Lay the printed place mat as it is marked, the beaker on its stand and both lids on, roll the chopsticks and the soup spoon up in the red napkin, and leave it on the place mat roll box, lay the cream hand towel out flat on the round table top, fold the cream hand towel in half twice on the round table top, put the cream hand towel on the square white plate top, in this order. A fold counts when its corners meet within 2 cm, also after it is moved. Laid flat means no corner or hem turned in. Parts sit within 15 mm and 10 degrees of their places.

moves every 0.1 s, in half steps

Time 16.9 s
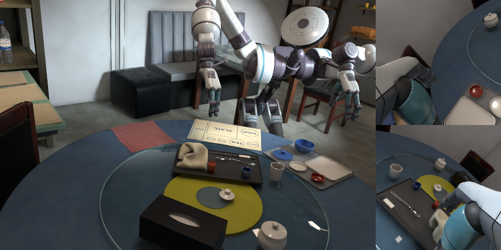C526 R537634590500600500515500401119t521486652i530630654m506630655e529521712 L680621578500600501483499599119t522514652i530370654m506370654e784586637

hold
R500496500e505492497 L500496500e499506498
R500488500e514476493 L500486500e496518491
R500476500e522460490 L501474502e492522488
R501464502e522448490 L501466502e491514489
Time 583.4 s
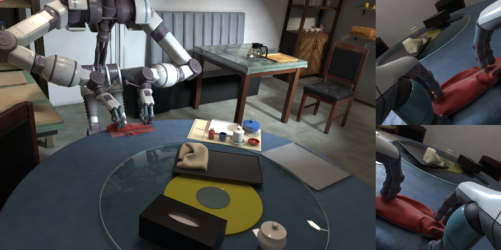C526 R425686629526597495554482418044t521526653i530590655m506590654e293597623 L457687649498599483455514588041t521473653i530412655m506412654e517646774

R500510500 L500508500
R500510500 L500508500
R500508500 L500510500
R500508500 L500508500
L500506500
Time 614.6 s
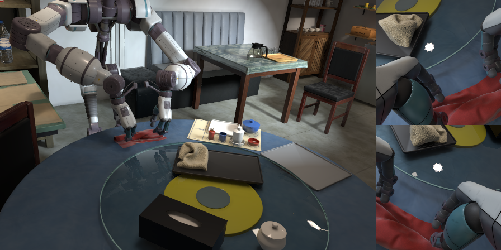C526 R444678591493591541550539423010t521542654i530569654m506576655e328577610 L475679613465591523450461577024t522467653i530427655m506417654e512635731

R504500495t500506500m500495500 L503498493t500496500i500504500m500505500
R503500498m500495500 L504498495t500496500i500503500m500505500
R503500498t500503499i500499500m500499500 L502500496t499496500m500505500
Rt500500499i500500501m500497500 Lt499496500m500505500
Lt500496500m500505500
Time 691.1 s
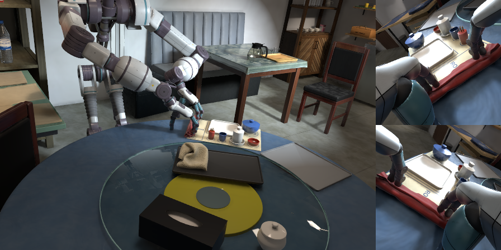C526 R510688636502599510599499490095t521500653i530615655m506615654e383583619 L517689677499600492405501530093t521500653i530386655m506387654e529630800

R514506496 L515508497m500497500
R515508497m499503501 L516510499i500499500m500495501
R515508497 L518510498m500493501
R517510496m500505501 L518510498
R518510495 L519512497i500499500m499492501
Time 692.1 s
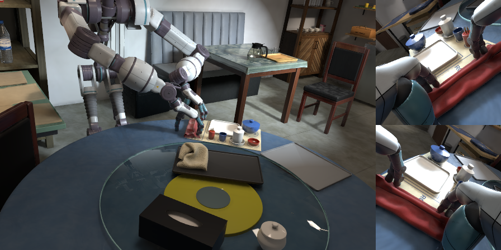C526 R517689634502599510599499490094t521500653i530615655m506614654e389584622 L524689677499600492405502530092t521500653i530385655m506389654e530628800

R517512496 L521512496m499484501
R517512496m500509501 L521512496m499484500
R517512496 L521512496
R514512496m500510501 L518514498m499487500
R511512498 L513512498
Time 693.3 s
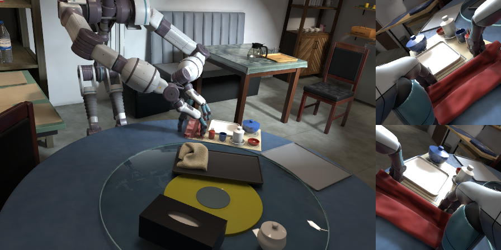C526 R520689634503599510599498490096t521500653i530616655m506617654e392585624 L528689676500600492405502530096t521500653i530384655m506382655e530627800

R500502500 L504504499m499493500
R500496500 L503498501
R498490501i499499500m499505500 L503490501m499495500
R498482501m499501500 L501482502m499499500
R498476501m500493500e498480497 L500476500m500505500
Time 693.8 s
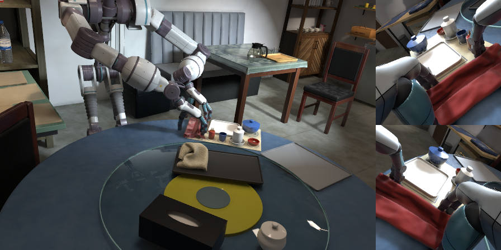C526 R520686634501599510599500490099t521500653i530616655m505624655e391584623 L528687676498600492405500530099t521500653i530384655m505377655e531626801

R497474499m501492500e499478496 L498472501m501507500
R500472500 L500472500m501506500
R500474500t500501500i500498500m501501499 L499474498t500498500m501500500
R497476502t500504500i500495500m500499499 L496478498501500502500t500495500i500503500m500502500
R492484503501500502500t500508500i500495500m500495500 L492482498i500507500m500505500e506492494
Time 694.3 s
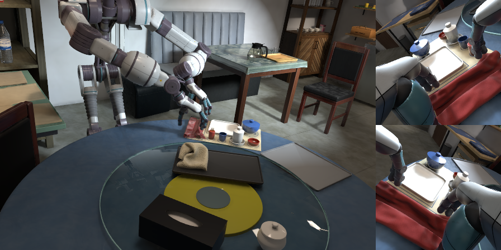C526 R520679634501599510599500490092t521502653i529612655m506617654e390579621 L528680676497600493405500530092t521497653i530386655m506383655e532624800

R488492503t500509500i500495500m500491500 L487490499502500503500t500495500i500509500m500509500
R486496504501500504500t500504500i500495500m500490500 L482496498501500504500t500495500i500503500m500505500
R484500505501500504500t500503500m500495500 L477502498502500506500t500495500i500503500m500505500
R486500507501500504500t500499500i500499500m500501500 L479500497t500499500i500500499m500501500
R483502506501500504500t500505500i500497500m500499500 L479500497502500503500t500493501i500505500m500503500
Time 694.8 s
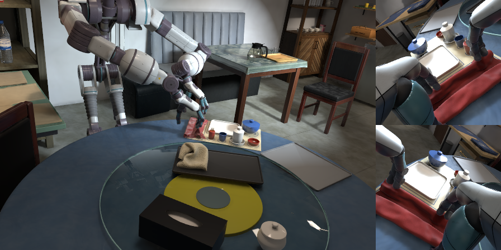C526 R516678635498599511599503490078t522509653i529607655m506609654e388576620 L523679675494600493405496530079t521491653i530393655m506391655e532624799

R484500508501500504500t500500499i500499500 L479500497502500503500t500499500i500501500
R487500506501500504500t500501500i500498500m500499500 L483500499502500503500t500496500i500503500
R491500504i501500500m500498500 L490500499t501491499i500506499m500504499
Rm500499500 L494500499t500501500i500499500m500501500
Lt500504500
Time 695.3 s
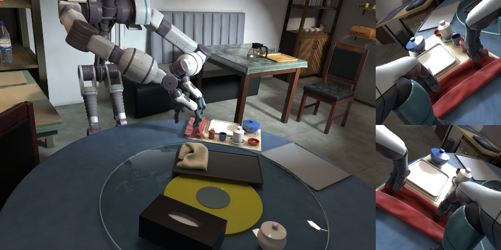C526 R513678636496599511599505490075t521510653i530605655m506606654e387575620 L520679675492600494405494530069t522485653i530397655m506395654e531626797

hold
hold
hold
R500506500 L500506500
R498510501e507500503 L499512498
R498518501 L498520497
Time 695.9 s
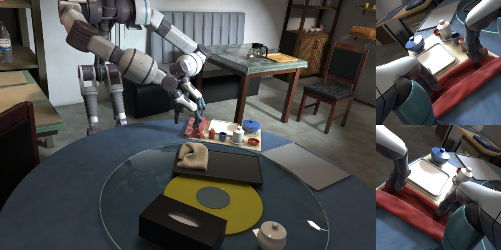C526 R513679636496599511599505490075t522510653i530605655m506606654e387576620 L519680675492600494405494530074t521489653i530395655m506394655e531626797

R500522500 L498522494
R498528501501500502500 L498526494
R500526500 L498524494
R500520500 L498520494
R498518501 L498518497
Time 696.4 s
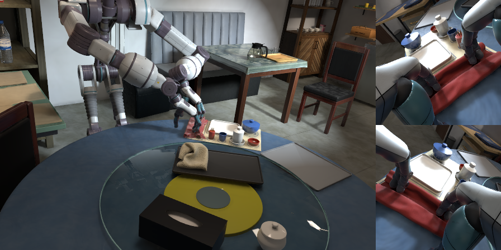C526 R513685636495599511599506490075t522510653i530605655m506606654e388579621 L519686673492600495405494530074t521489653i530395655m506394655e529629796

R498512501 L499512498
R500510500 L498510501
R500510500 L500508500
R499508498 L497508499
R496506501 L496506501
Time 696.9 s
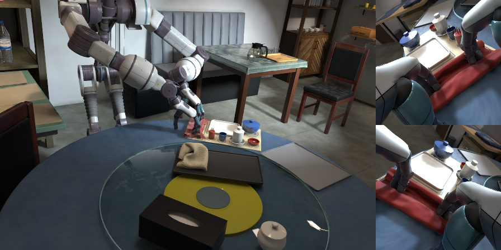C526 R513688636495599511599506490075t522510653i530605655m506606654e388581621 L519688673492600494405494530074t521489653i530395655m506395655e528630796

R493504500 L493506500e503498498
R487504502e494492494 L489504502
R482502502m500499500 L484504501499500503500
R479502501 L481504500
R481502500m500498500 L481504500m500503500
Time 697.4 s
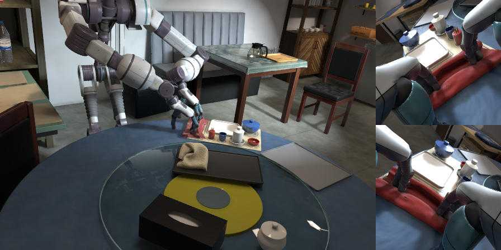C526 R509688637496599511599505490075t522510653i530605655m506607654e386580620 L516688673492600494405495530076t521489653i530394655m506391654e529631795

R481504500 L482504502501500502500
R482504502m500497500 L482506502m500504500
R484504501 L484506501m500504500
R485506503 L484508501m500505500
R487506502 L484506501m500503500
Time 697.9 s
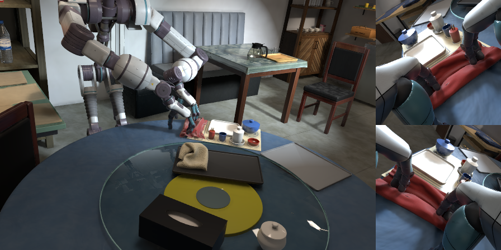C526 R505689637495599511599506490074t522510653i530605655m506605654e382580618 L512689674492600494405494530074t521490653i530394655m506396654e527633794

R486502500m500501500 L487502502m500499500
R484500501 L484502501
R482500502i499500500 L482502502
R483502504 L482502502
R482502502e490492495 L482502502
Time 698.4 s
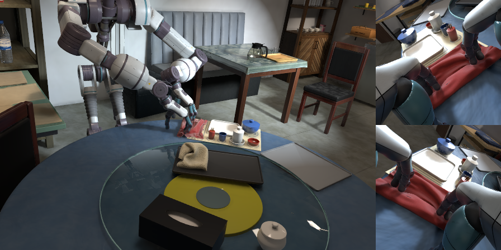C526 R501689637495599511599506490075t522510653i530605655m506606654e379579617 L508689674492600494405494530075t521490653i530394655m506394654e526634794

R482502502 L482502502
R482500502i501500500 L482502502
R482500502 L482502502
R482502502 L482502502i500501500
R482502502 L482502502
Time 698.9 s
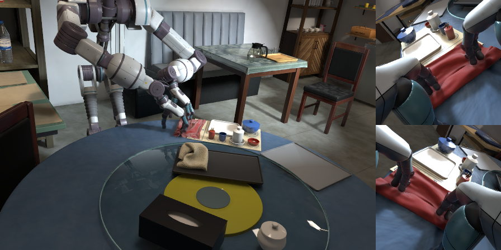C526 R497689638495599511599506490075t522510653i530606655m506606654e375578615 L503689675492600494405494530075t521490653i530394655m506394654e525636793

R482502502 L484502501
R487502502m500499500 L487502502
R489502502 L490502499
hold
L497502499
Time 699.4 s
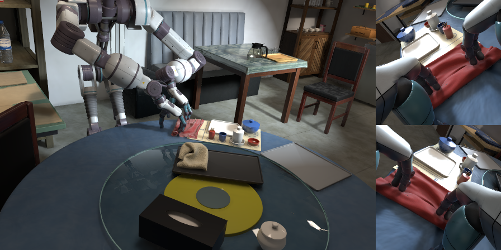C526 R494689638495599511599506490075t522510653i530606655m506606654e372578615 L501690675492600494405494530075t521490653i530394655m506394654e524638792

Li500502500
hold
Lm500501501
Rm500499501
hold
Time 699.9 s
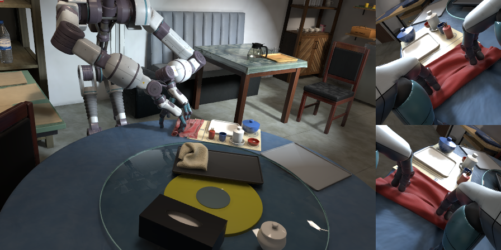C526 R494689638495599511599506490075t522510653i530605655m506606655e372578615 L501689675492600494405494530075t521490653i530395655m506394655e524638792

R500498500 L500500500
R500494500 L502496499i500501499
R502488499 L502488499
R502480499e502480499 L503480501e508488497
R502474499m500500499 L503474501i500499501e509486496
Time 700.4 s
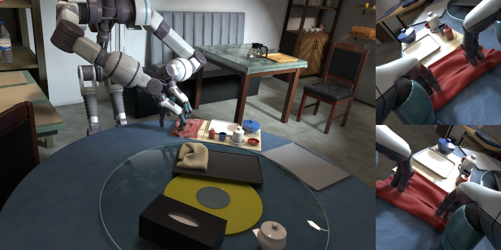C526 R494686638495599511599506490074t522510653i530605655m506605655e372576614 L501687675492600494405494530074t521490653i530396654m506395655e525637792

R503474501 L504474499m500500499e509488496
R499478503 L499478498
R492484503m500501500 L491482501
R485488503 L479488501m500499500
R477494508 L471494502
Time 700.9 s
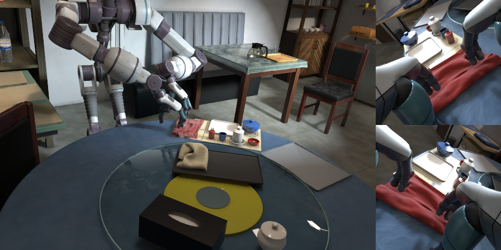C526 R492681639495599511599506490075t522510653i530605655m506606654e371572613 L499682675492599494405494530075t521490653i530395655m506394654e526636791

R472498511 L463500502
R472500511 L464500504
R475502509 L468502502
R481504508 L475504502
R489510505 L484510501
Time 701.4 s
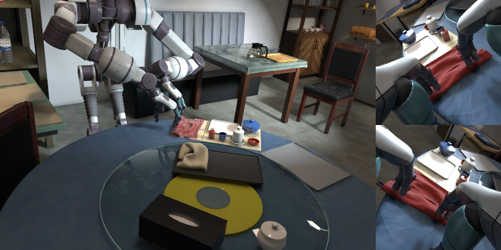C526 R486681641495599511599506490075t522510653i530605655m506606654e365573612 L491682676492599494405494530075t521490653i530395655m506394654e523640788

R498512501e503502501 L496512501
R503514501e508502502 L504514499
R504514499 L507514500
R506514498 L507514500
R508510497 L506510498
